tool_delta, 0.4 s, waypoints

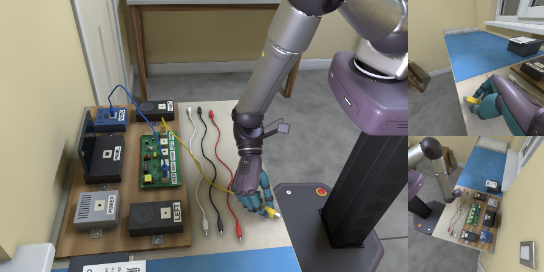R 177 642 442, 50 80 -34, -56 0 -83, 3, tips 16 34 125, 16 61 126, 6 43 75, -10 40 66, -21 39 60. Base. Camera 656, 2 68 74, 100 -3 0

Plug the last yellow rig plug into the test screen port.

R500500500500500500498t502527489i505473489m500500497r500500497l500500497 B500500500
